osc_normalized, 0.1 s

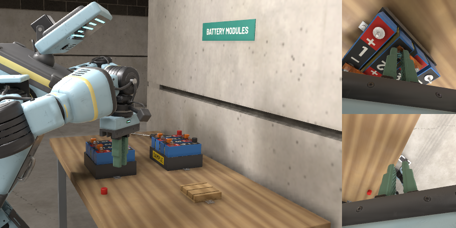R 368 -386 199, -1 0 -100, -57 -82 0, 13. L 369 197 120, -1 -1 -100, 76 -65 0, 9. Base. Camera 366 -1360 495, 13 98 -17, 99 -13 3

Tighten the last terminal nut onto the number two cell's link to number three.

[0.000, 0.000, 0.000, 0.000, 0.000, 0.000, 0.76, 0.000, 0.000, 0.000, 0.002, -0.006, -0.355, 1.00, 0.000, 0.000, 0.000]
